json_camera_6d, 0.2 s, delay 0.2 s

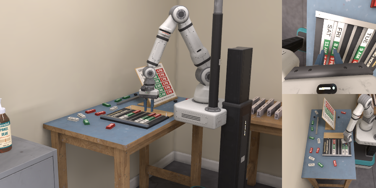R 46 92 2124, -1 97 22, -95 -7 30, 29. Base. Camera 669, 0 -97 -24
{"arm": {"position": [0.046, 0.092, 2.124], "rotation": [-0.309, 0.212, -0.927, -0.951, -0.075, 0.300], "gripper": 0.029}, "base": [0.000, 0.000, 0.000]}

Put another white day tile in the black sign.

{"arm": {"position": [-0.020, 0.094, 2.128], "rotation": [-0.122, 0.234, -0.965, -0.992, -0.055, 0.112], "gripper": 0.040}, "base": [0.001, 0.000, 0.000]}
